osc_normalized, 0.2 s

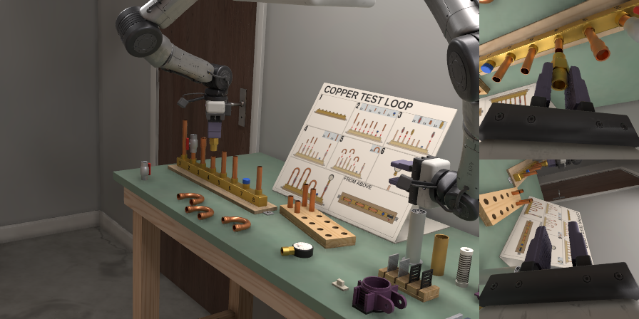R 104 -245 233, 0 100 -1, 0 1 100, 27. L 103 478 167, 0 0 -100, 50 87 0, 20. Base. Camera -902 -1077 586, 56 79 -26, 82 -57 5

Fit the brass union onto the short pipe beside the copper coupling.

[0.000, 0.000, 0.000, 0.000, 0.000, 0.000, 0.44, 0.000, 0.000, -0.043, 0.000, 0.000, -0.021, 1.00, 0.000, 0.000, 0.000]
